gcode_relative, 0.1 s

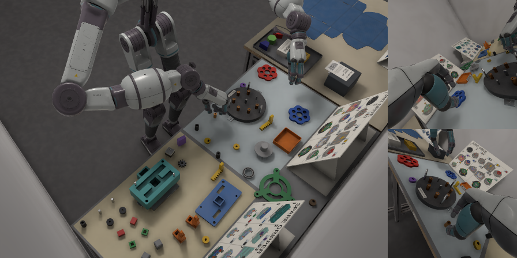R 487 -71 897, 3 3 -100, 80 60 4, 13, tips 22 34 153, 23 82 155, 8 54 93. L 610 269 969, 35 -32 -88, -66 58 -48, 30, tips 21 -33 153, 30 -83 155, 6 -83 155. Base. Camera 1150 -829 2249, -40 38 -83, 66 75 3

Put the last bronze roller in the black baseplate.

T1 G91 G1 X0.3 Y0.0 Z-3.5 A0.0 B0.0 C0.0 S13.3
